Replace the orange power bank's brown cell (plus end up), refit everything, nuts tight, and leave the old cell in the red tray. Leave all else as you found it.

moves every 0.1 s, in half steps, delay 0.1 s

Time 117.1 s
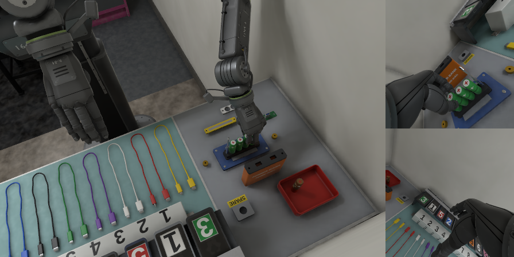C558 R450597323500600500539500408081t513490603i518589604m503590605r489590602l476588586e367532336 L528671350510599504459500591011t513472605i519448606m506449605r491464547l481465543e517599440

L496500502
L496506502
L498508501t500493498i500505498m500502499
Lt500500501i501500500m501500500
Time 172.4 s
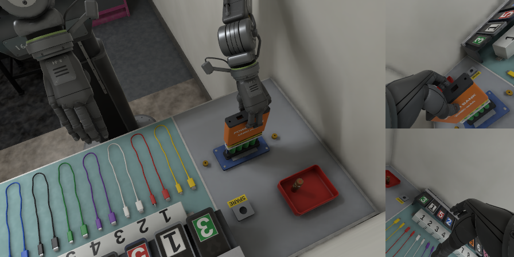C558 R450597323500600500539500408081t513490603i518589604m503590605r489590602l476588586e367532336 L525646349501600500458501591023t513479604i520443605m506443605r491465547l482465543e517593445

L496514502
hold
hold
hold
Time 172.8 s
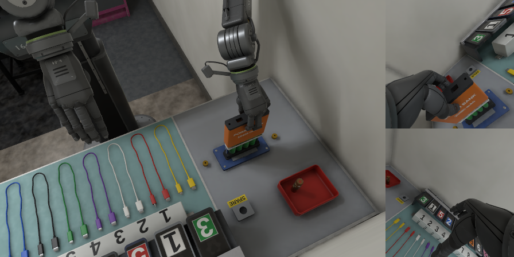C558 R450597323500600500539500408081t513490603i518589604m503590605r489590602l476588586e367532336 L525648349501600500458501591023t513479604i520443605m506443605r491465547l482465543e517593445

hold
L496506506494500496500
L494514510491500496500
L493518513491500496500t503480494r500499500
L493516508
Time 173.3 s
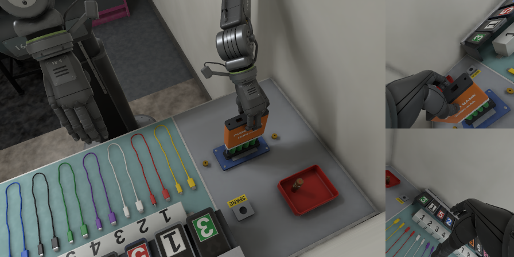C558 R450597323500600500539500408081t513490603i518589604m503590605r489590602l476588586e367532336 L525650349503600497458504591023t513479604i520443605m506443605r491464547l482465543e516593446

L496512502
L499508498500500500500
L500504496503500501500
L499502494504500503500
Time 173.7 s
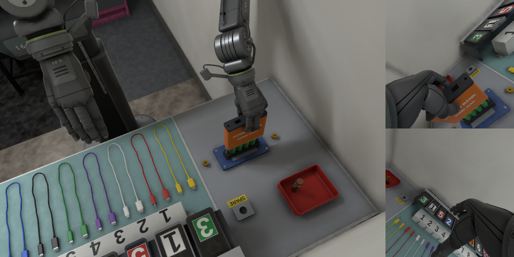C558 R450597323500600500539500408081t513490603i518589604m503590605r489590602l476588586e367532336 L525652350503600495459506591023t514479604i521443605m506443605r491464547l482465543e516593447

L499504494506500504500
L498508496506500504500
L499506498505500502500
hold
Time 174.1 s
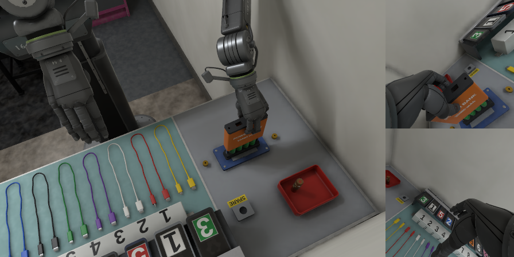C558 R450597323500600500539500408081t513490603i518589604m503590605r489590602l476588586e367532336 L525654349501600498459502591023t514479604i521443605m506443605r491464547l482465543e517594445

hold
L496498502
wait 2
L498514501499502498500
L498530501501504497500
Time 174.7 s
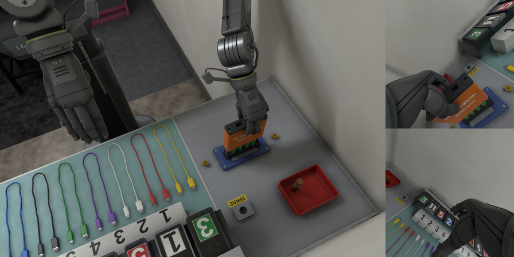C558 R450597323500600500539500408081t513490603i518589604m503590605r489590602l476588586e367532336 L525654349501600499459501591023t514479604i521443605m506444605r491464547l482465543e517595444

L498542501
L498542501
L496536502
L496528502
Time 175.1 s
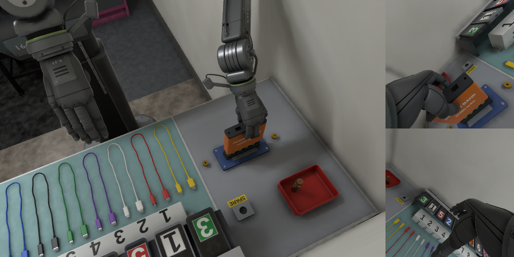C558 R450597323500600500539500408081t513490603i518589604m503590605r489590602l476588586e367532336 L526660349502600500460501592023t514479604i521443605m506444605r491464547l482465543e517597443

L496522502
L496518502
L496512502
hold
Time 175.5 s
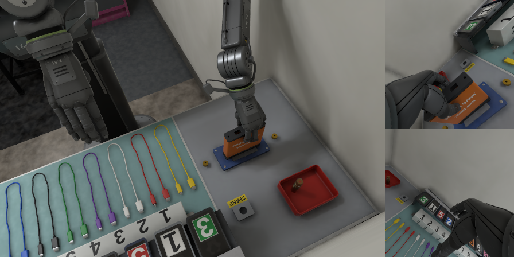C558 R450597323500600500539500408081t513490603i518589604m503590605r489590602l476588586e367532336 L525664349502600500460501592023t514479604i521443605m506444605r491464547l482465543e517598442

hold
hold
L498500501
L496492502t501480494
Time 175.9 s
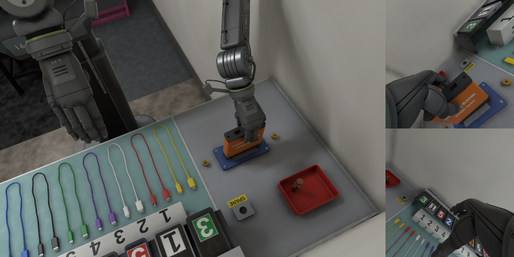C558 R450597323500600500539500408081t513490603i518589604m503590605r489590602l476588586e367532336 L525664349503600499460502592023t514479604i520443605m506444605r491464547l482465543e517598442

L496484502
L496478502
hold
L496486502
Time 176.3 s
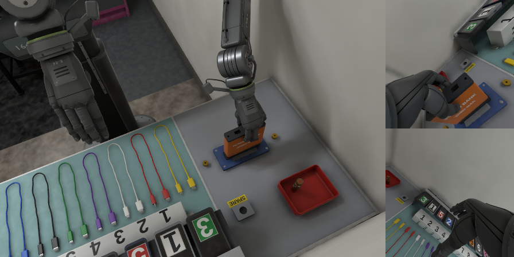C558 R450597323500600500539500408081t513490603i518589604m503590605r489590602l476588586e367532336 L525663349502600500460501592023t514479604i520443605m506444605r491464547l482465543e517598443

hold
L498496501
hold
hold
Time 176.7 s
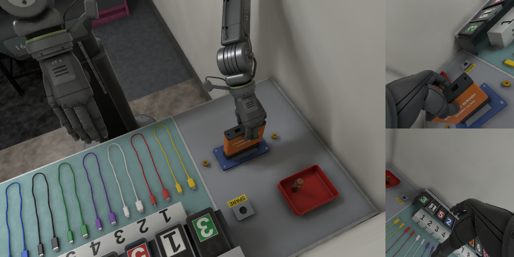C558 R450597323500600500539500408081t513490603i518589604m503590605r489590602l476588586e367532336 L525661349502600500460501592023t514479604i520443605m506444605r491464547l482465543e517597443

hold
L496504502500502500500
L497510499
L497514499
L498516501e502498495
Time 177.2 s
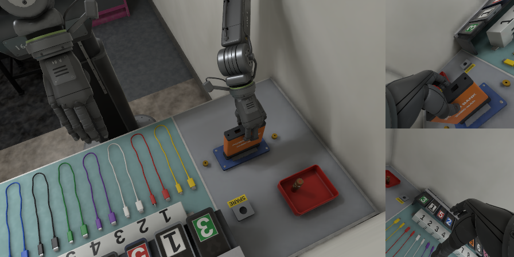C558 R450597323500600500539500408081t513490603i518589604m503590605r489590602l476588586e367532336 L525662349502600500461501592023t514479604i520443605m506444605r491464547l482465543e517598443

L496516502e502500490
L496514502498500501500
hold
hold
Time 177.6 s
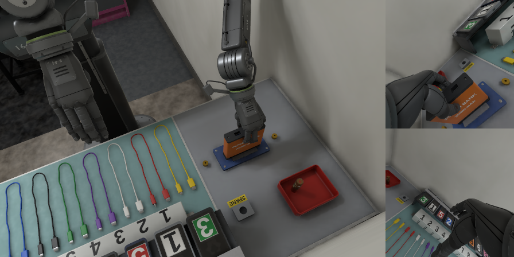C558 R450597323500600500539500408081t513490603i518589604m503590605r489590602l476588586e367532336 L525665349502600500461501592023t514479604i520443605m506444605r491464547l482465543e517598442

L498500501500500500500
L498498501
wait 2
L496500502
L496506502
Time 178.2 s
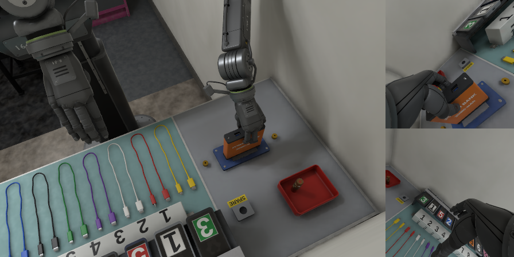C558 R450597323500600500539500408081t513490603i518589604m503590605r489590602l476588586e367532336 L525666349502600500461501592023t514479604i520443605m506444605r491464547l482465543e517598442

L498510501
L498510501t500484496i499508498m499508498
Lt500495499i500503499m500503499
L496500502t500501500i500499500m500499500
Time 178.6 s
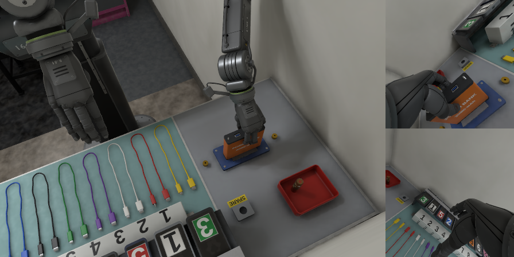C558 R450597323500600500539500408081t513490603i518589604m503590605r489590602l476588586e367532336 L526667348502600499461501592023t514479604i521443605m506443605r491464547l482465543e517598442

Lt500501500
Lt500502500i500498500m500498500
Lt500502500i500498500m500498500
Lt500505500i500494500m500494500r500501501l500500501
